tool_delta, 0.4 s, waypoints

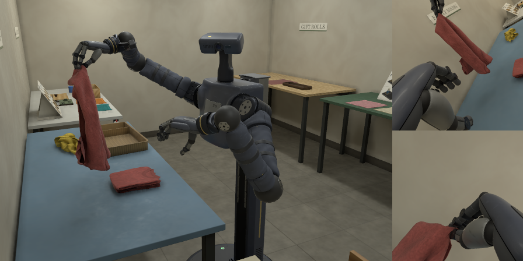R -426 143 1268, -49 77 -42, -58 -64 -50, 0, tips 15 39 125, 22 52 126, 5 52 127, -12 47 122, -28 49 109. L -73 362 1029, -45 85 27, 73 52 -44, 60, tips 15 -9 124, 21 -84 126, 4 -85 125, -12 -85 121, -26 -83 111. Base. Camera 724, 0 30 96, 100 1 0

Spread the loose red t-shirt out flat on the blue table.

R500500500t505542476i497475488m501485492r500501500l500500500 L500500500t500500500i500499500m500500500r500500500l499497498 B500500500
